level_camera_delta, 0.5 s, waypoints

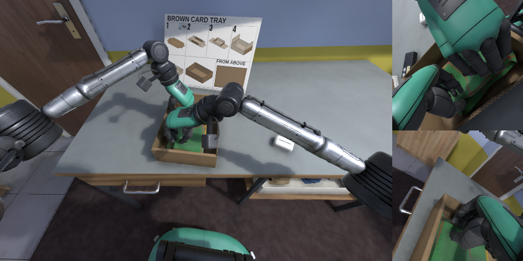R -70 373 260, -16 99 4, -95 -17 25, 13, tips 15 33 124, 21 60 126, 4 61 125, -12 61 121, -28 63 109. L -78 381 371, -30 95 9, -92 -31 25, 12, tips 14 -33 125, 21 -60 126, 4 -61 125, -13 -61 121, -28 -63 109. Base. Head 8 40. Camera 1222, -2 78 62, 100 3 0

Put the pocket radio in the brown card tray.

R501495500500500500510t500494500i500505500m500505500r500505500l500505500 L500496500500500500510t500505500i500495500m500495500r500495500l500495500 B500500500
